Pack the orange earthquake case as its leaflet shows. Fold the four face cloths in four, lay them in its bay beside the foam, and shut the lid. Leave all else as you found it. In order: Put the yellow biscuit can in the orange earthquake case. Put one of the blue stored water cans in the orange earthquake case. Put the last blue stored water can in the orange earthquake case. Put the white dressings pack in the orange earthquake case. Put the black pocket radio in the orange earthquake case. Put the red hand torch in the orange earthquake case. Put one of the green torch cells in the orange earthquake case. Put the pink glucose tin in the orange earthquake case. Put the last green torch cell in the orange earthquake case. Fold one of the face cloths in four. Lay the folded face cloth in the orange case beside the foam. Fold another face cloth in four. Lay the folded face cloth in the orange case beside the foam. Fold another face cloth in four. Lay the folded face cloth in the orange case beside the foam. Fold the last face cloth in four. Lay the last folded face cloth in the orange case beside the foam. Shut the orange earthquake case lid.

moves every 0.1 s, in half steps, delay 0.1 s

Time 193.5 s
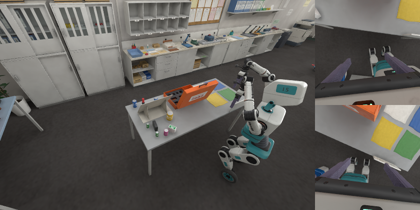C542 R723700556500600500571500570128e789668547 L690706485500600500571500570128e678675419

hold
B500500502
B500500508
B500500516
B500500524
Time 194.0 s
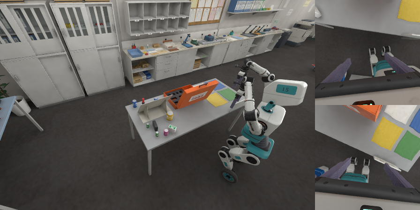C542 R722700555500600500570500571128e788668547 L689706483500600500570500571128e678675418

B500500532
R499500498 L499500498 B500500539
B500500546
R498500499 B500500552
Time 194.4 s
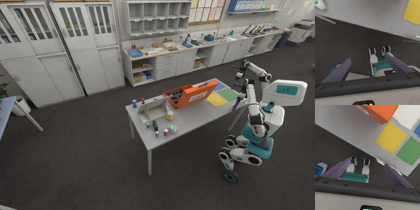C542 R712700549500600500562500578128e780668548 L687706473500600500562500578128e683675409

B500500558
B500500564
B500500569
B500500573
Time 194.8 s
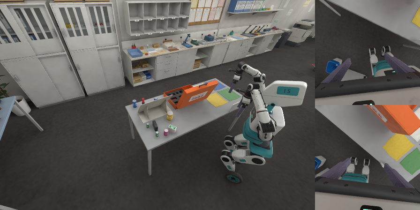C542 R697700535500600500547500588128e765668546 L687706456500600500547500588128e693675393

B500500576
B500500579
B500500581
B500500582
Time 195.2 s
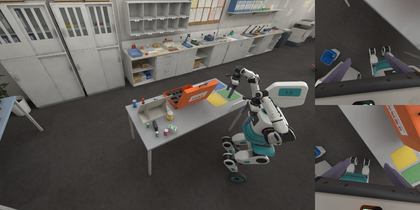C542 R682700513500600500525500597128e745668540 L691706434500600500525500597128e712675375

B500500582
L502500499 B500500582
B500500581
B500500578
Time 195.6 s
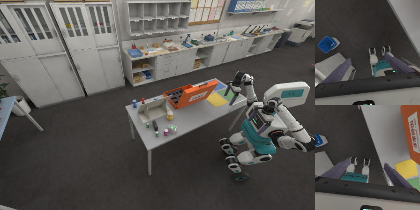C542 R672700487500600500500500600128e727668529 L701706413500600500500500600128e736675360

B500500575
B500500572
B500500568
B500500563
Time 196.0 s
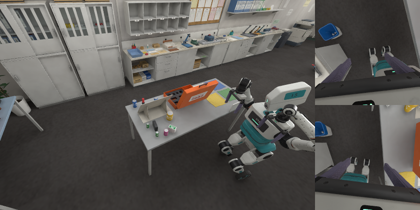C542 R670700462500600500477500597128e713668515 L714706396500600500477500597128e761675353

B500500558
L498500501 B500500552
B500500545
B500500538
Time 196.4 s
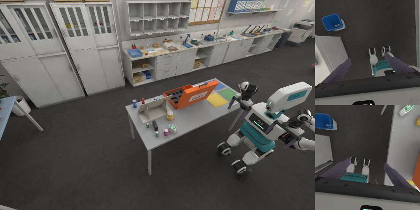C542 R671700443500600500461500592128e704668502 L726706386500600500461500592128e780675351

B500500531
R501500502 B500500523
B500500515
R499500502 L499500502 B500500507
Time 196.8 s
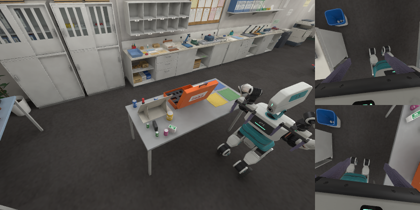C542 R673700434500600500453500588128e700668495 L732706382500600500453500588128e791675352

B502500502
B507500500
B513500500
B519500500
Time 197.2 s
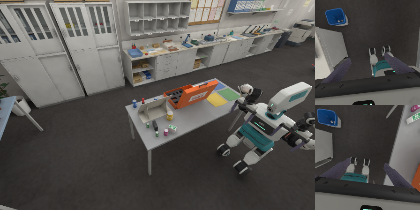C542 R672700433500600500452500588128e699668494 L731706381500600500453500588128e791675351

B526500500
B532500500
B537500500
B542500500
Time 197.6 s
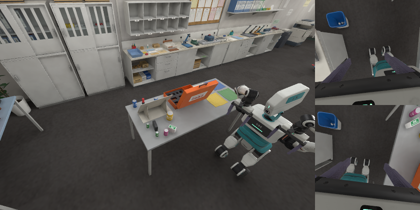C542 R661700427500600500452500588128e689668489 L721706375500600500453500588128e782675346

B547500500
B551500500
B556500500
B560500500
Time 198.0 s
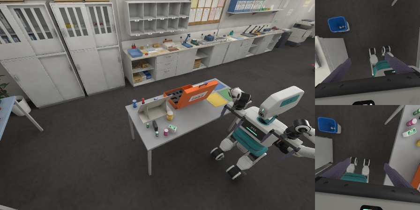C542 R642700417500600500452500588128e672668479 L702706365500600500453500588128e764675337

B563500500
B565500500
B568500500
B570500500
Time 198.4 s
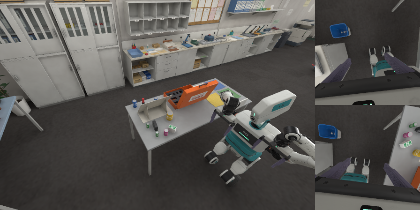C542 R617700403500600500452500588128e647668466 L677706351500600500453500588128e740675324

B572500500
R500500500 B572500500
B572500500
B572500500
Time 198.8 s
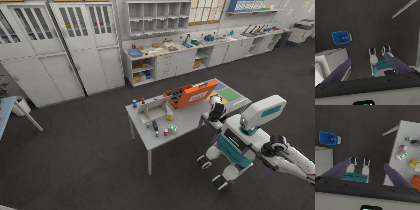C542 R590700388500600500452500588128e620668451 L649706336500600500453500588128e712675309

B572500500
B570500500
B568500500
B565500500
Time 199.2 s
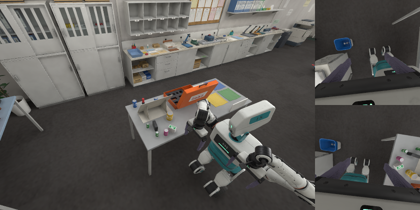C542 R562700373500600500452500588128e592668436 L621707321500600500453500588128e684675294

B563500500
B560500500
B556500500
B551500500
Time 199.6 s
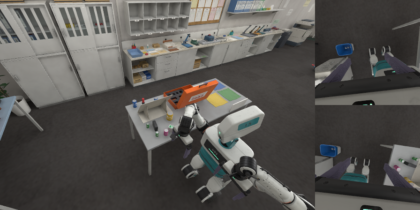C542 R538700360500600500452500588128e567668423 L597707308500600500453500588128e660675280

B546500500
B541500500
B537500500
B531500500
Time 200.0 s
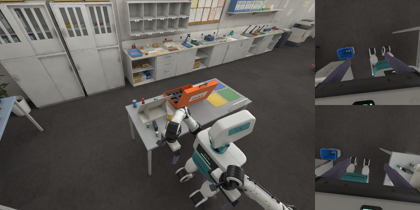C542 R521700351500600500452500588128e549668413 L580707299500600500453500588128e641675270

B525500500
B519500500
B513500500
B507500500
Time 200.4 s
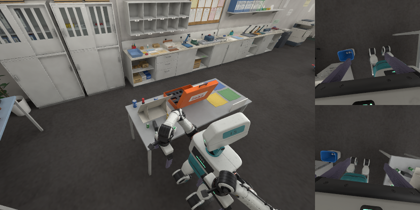C542 R511700346500600500452500588128e539668407 L571707294500600500453500588128e631675265

B502500498
B501500494
B503500487
B505500480
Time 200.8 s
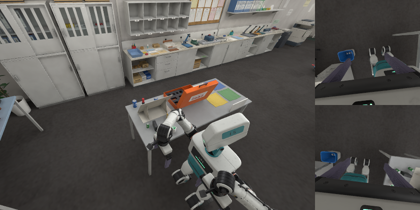C542 R510700347500600500453500588128e538668407 L569706294500600500454500589128e629675264

B506500473
B507500467
R501500502 B508499460
L498500501 B510499454
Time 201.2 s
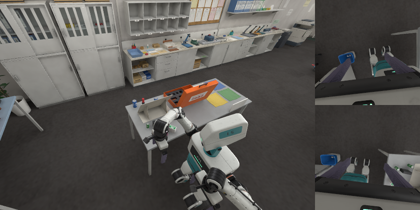C542 R506700355500600500461500592128e538668412 L560706297500600500462500592128e618675262

R499500502 B511500449
L498500501 B512500444
B513499439
B514499434
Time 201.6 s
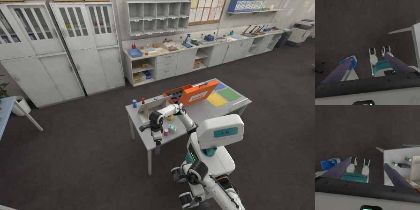C542 R500700372500600500477500597128e541668422 L543706306500600500477500597128e596674262

B515499430
B515499427
B516499424
R501500502 B517499421
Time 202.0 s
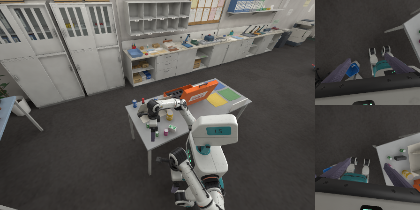C542 R496700395500600500499500600128e547668435 L524706321500600500499500600128e567674266

B517499418
B517498417
L501500502 B517498417
B518499417
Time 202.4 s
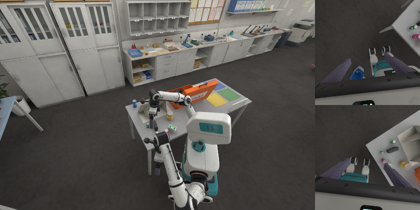C542 R498700422500600500524500597128e557668448 L507706343500600500524500597128e535674279

B518499417
B517499417
B517498419
B516499421
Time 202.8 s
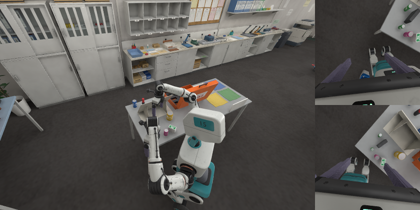C542 R507700448500600500547500588128e570668458 L495707369500600500548500588128e507674300

B516499424
B515499427
B515499430
B514499434
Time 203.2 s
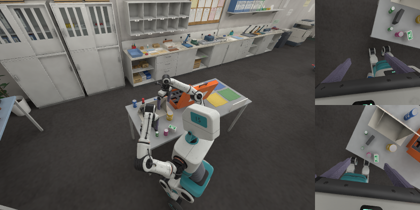C542 R520700468500600500566500575128e585668464 L491706395500600500566500575128e486674326

B513499439
L499500498 B512499444
B511500449
B509500454
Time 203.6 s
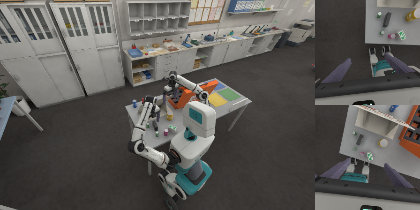C542 R534700483500600500579500562128e597668466 L492706415500600500579500561128e474674349

B508500461
R499500498 B507500467
B506500473
L499500498 B504500480
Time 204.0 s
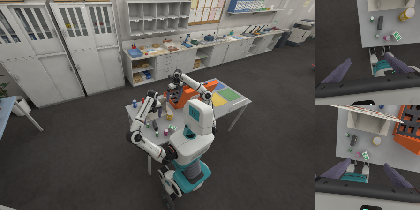C542 R544700490500600500585500552128e605668466 L494706428500600500586500552128e468675365

B503500487
R498498499
hold
R500500500
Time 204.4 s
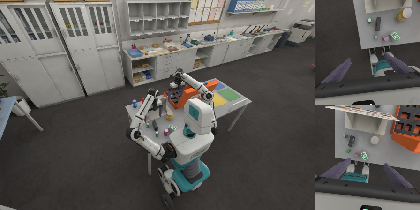C542 R546700492500600500587500549128e608668466 L495706431500600500587500549128e467675371

hold
L500500500
hold
hold
hold
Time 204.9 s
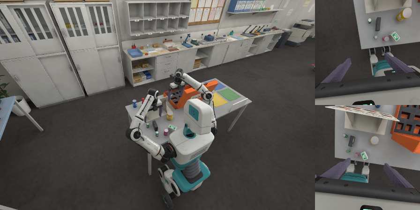C542 R546700492500600500587500549128e607668466 L495706431500600500587500549128e467675371

R500520508500502500472 L505514505500498500460
R499542517 L513528509500494500460
R498562528500504500500 L518542513500492500460
R497576532500506500500 L523550516500490500500
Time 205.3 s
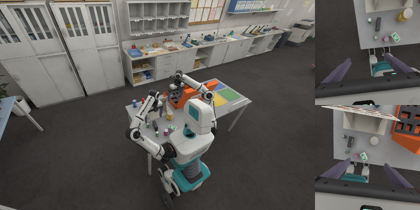C542 R546706494500600500588500548128e609669468 L497711432500600500586500552128e466675371

R497582534500508500500e520516527 L523556516500488500500
R497582534500508500500e517516524 L524556518500488500465
R497582534501506502500e513518525 L524556518499490498500
R497582534500506500500e510522526 L526556518501490498500
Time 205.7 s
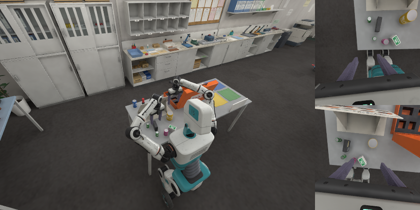C542 R546724501500600500590500543100e613673474 L502723436500600500581500559072e466676373

R497582534500506500500e506524527 L523556516502488499500
R497582532500506500500e503524526 L523554516500488500500
R499582534501506502500e505532534 L526554518500490500500
R498582536501506502500e505542540 L526556518500490500500
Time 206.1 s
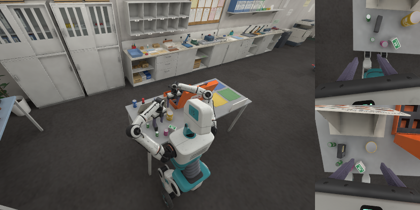C542 R545742509500600500592500539100e614678480 L508735440500600500576500565072e466676377

R497582534500506500500 L524556518502490499500
R497580532500506500500 L521554517502490499500e510496522
R498574530500506500500e498540530 L523550514499490498500
R498566530502506499500e498542530 L520544513500490500500
